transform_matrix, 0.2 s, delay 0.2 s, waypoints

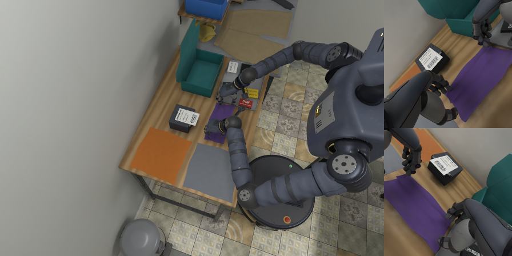R 472 -210 74, -13 2 -99, 98 17 -13, 42, tips 15 18 124, 21 75 125, 4 75 125, -13 75 122, -28 77 110. L 489 -23 75, -13 1 -99, -92 38 13, 41, tips 15 -19 124, 21 -75 126, 4 -75 125, -13 -76 121, -27 -78 109. Base. Camera 462 558 1217, 12 -44 -89, -97 -24 -1
right matrix: -0.164 0.978 -0.132 0.472 0.986 0.168 0.016 -0.210 0.038 -0.127 -0.991 0.074; gripper: 0.042; thumb: 0.015 0.018 0.124; index: 0.021 0.075 0.125; middle: 0.004 0.075 0.125; ring: -0.013 0.075 0.122; little: -0.028 0.077 0.110
left matrix: -0.377 -0.917 -0.131 0.489 -0.925 0.379 0.012 -0.023 0.038 0.126 -0.991 0.075; gripper: 0.041; thumb: 0.015 -0.019 0.124; index: 0.021 -0.075 0.126; middle: 0.004 -0.075 0.125; ring: -0.013 -0.076 0.121; little: -0.027 -0.078 0.109
base: 0.000 0.000 0.000

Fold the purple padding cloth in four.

right matrix: -0.156 0.988 -0.014 0.449 0.988 0.156 0.006 -0.208 0.008 -0.013 -1.000 0.057; little: -0.028 0.078 0.110
left matrix: -0.332 -0.943 -0.018 0.465 -0.943 0.332 0.000 -0.024 0.006 0.017 -1.000 0.057; thumb: 0.015 -0.018 0.124
